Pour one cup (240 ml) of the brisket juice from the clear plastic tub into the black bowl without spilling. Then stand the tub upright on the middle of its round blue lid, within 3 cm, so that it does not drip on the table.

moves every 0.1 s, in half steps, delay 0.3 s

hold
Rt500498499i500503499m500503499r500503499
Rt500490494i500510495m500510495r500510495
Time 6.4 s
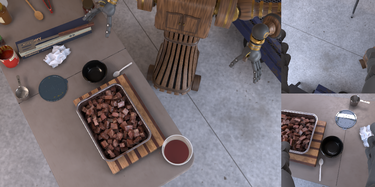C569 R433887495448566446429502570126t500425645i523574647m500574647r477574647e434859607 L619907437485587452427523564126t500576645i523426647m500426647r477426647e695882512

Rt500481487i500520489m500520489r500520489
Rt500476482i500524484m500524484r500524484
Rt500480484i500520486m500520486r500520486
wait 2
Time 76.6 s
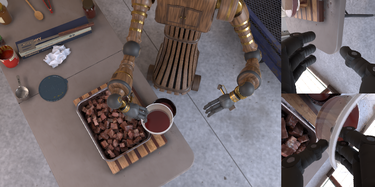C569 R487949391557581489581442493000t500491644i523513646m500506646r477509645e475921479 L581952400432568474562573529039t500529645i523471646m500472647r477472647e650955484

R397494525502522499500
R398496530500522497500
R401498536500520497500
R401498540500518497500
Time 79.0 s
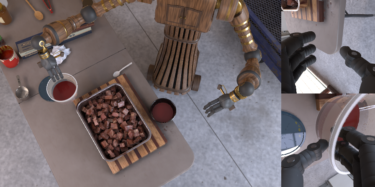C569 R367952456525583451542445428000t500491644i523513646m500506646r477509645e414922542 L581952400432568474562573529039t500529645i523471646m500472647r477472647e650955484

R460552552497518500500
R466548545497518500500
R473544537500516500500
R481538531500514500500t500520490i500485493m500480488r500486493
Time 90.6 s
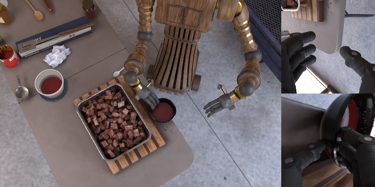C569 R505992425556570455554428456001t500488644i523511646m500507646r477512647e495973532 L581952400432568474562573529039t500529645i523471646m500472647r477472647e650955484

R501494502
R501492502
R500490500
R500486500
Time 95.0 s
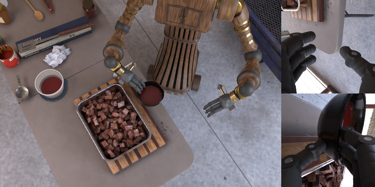C569 R484968443568558456548419468002t500488643i523511647m500507646r477513648e458968546 L581952400432568474562573529039t500529645i523471646m500472647r477472647e650955484

R437470537499492496500
R436474538499492498500
R436476538499492498500
R435480537499492498500
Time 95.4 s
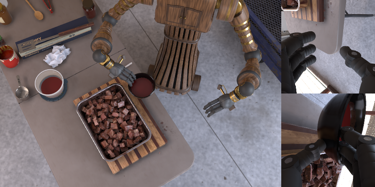C569 R471961451571558460550418471002t500488643i523511647m500507646r477513648e439958554 L581952400432568474562573529039t500529645i523471646m500472647r477472647e650955484

R432482536498492497500
R432488536498492497500
R432494536499492498500t500522490r500479489
R432498536500494497500
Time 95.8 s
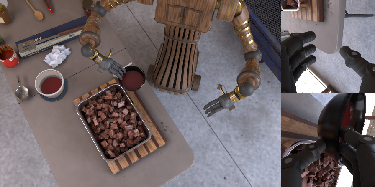C569 R457957460573558465552419474002t500488643i523511647m500507646r477513648e425944563 L581952400432568474562573529039t500529645i523471646m500472647r477472647e650955484

R432502534499496496500
R432508534498496497500
R432514534499496498500
R435520534500496497500
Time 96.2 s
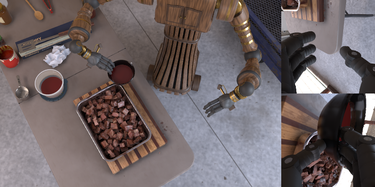C569 R441956467575558469554419477002t500488644i523511647m500507646r477513648e417931569 L581952400432568474562573529039t500529645i523471646m500472647r477472647e650955484

R436524533
R438530529
R440536527
R446538525
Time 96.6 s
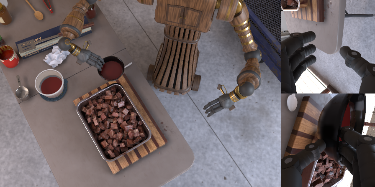C569 R426959475576558471554418479002t500488644i523511647m500507646r477512648e414925572 L581952400432568474562573529039t500529645i523471646m500472647r477472647e650955484

R450540524
R458540521
R465540517500502497500
R473538514
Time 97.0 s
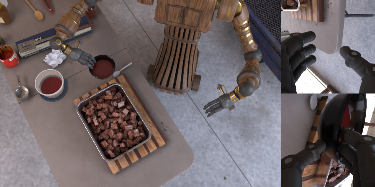C569 R413968481576558471554418479002t500488644i523511647m500507646r477512648e415928570 L581952400432568474562573529039t500529645i523471646m500472647r477472647e650955484

R476534511499502498500
R482530509
R487524506
R492520503
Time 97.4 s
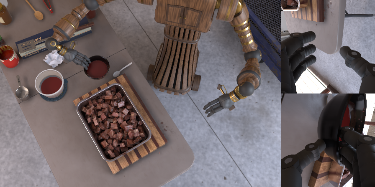C569 R404977485576557470553418478002t500488644i523511647m500507646r477512648e417932565 L581952400432568474562573529039t500529645i523471646m500472647r477472647e650955484

R494514502
R498510501
R500504503
hold
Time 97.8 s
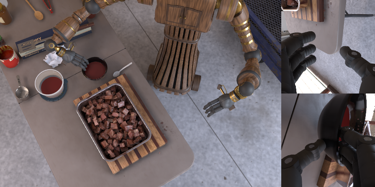C569 R401984486576557470553418478002t500488644i523511647m500507646r477512648e419935561 L581952400432568474562573529039t500529645i523471646m500472647r477472647e650955484

hold
Rt500522490i500480489r500478488
hold
R500496500500502497500
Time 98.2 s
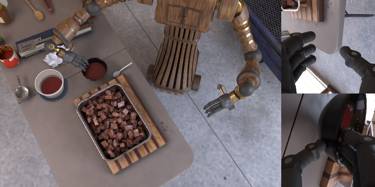C569 R400986486576558470553418478002t500488644i523511647m500507646r477512648e419936560 L581952400432568474562573529039t500529645i523471646m500472647r477472647e650955484

R500498500
R501500502
R501504502
R501510502
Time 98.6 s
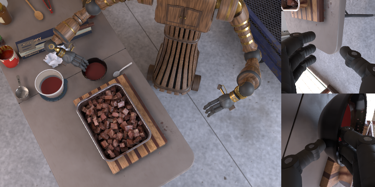C569 R400986486576558470553418478002t500488644i523511647m500507646r477512647e419936560 L581952400432568474562573529039t500529645i523471646m500472647r477472647e650955484

R501512502
R501512502499500498500
R501508502500500500500
R501506502500500503500
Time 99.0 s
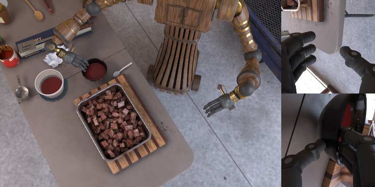C569 R400988486576558469553418477002t500488644i523511647m500507646r477512647e420937559 L581952400432568474562573529039t500529645i523471646m500472647r477472647e650955484

R501502502500500503500
R501500502501500502500t500521491i500479488
R501498502501500502500
hold
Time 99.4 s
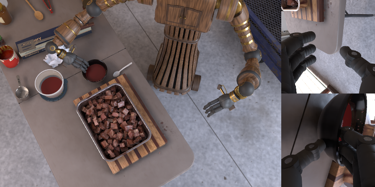C569 R400991486574560470555420477002t500488644i523511647m500507646r477512647e421938559 L581952400432568474562573529039t500529645i523471646m500472647r477472647e650955484

hold
hold
R501498502500500500500t500511496i500489495m500492497r500489495
R501500502t500501500i500499500m500499500r500499500
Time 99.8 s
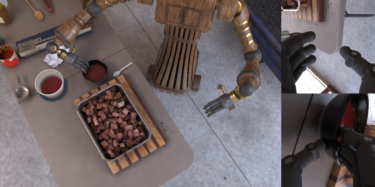C569 R400992486573562471557422476002t500487644i523511647m500507646r477512647e420938560 L581952400432568474562573529039t500529645i523471646m500472647r477472647e650955484

Rt500498500i500502500m500502500r500502500
Rt500497500i500503500m500503500r500503500
Rt500496500i500503499m500504499r500503499
Rt500492500i500508499m500512499r500508499
